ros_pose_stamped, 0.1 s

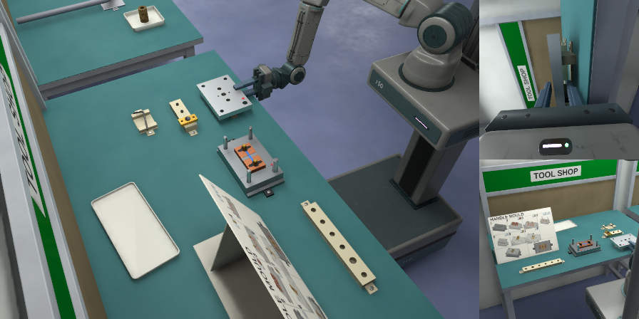R 564 -297 34, 100 7 0, 0 0 -100, 30. Base. Camera 1004 726 943, -26 -61 -75, -91 41 -1
pose: {position: {x: 0.5640, y: -0.2972, z: 0.0338}, orientation: {x: -0.515, y: 0.482, z: -0.484, w: 0.518}}
gripper: {position: 0.0299}
base: {forward: 0.0000, left: 0.0000, turn_left: 0.000}

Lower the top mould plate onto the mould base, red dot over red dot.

pose: {position: {x: 0.5698, y: -0.2968, z: 0.0333}, orientation: {x: -0.515, y: 0.483, z: -0.484, w: 0.517}}
base: {forward: 0.0002, left: 0.0000, turn_left: 0.000}
